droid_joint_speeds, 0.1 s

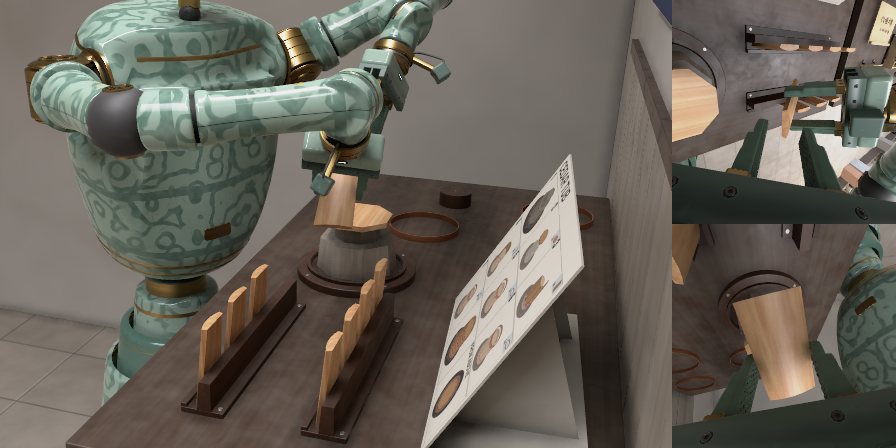R joints 104 17 -86 71 -86 112 -110, 484 -3 204, -49 41 -77, -73 -67 11, 53. L joints 144 46 -119 120 136 -47 93, 462 75 271, 21 -61 -77, 27 -72 64, 34. Torso joints 262. Base. Camera 1299 -793 586, -67 65 -36, 69 72 2

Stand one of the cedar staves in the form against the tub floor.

[-0.04, -0.06, 0.09, -0.38, 0.15, 0.07, -0.05, 0.61, 0.03, -0.09, 0.04, 0.06, -0.68, 0.22, 0.92, 0.69, 0.000, 0.000, 0.000, 0.00]
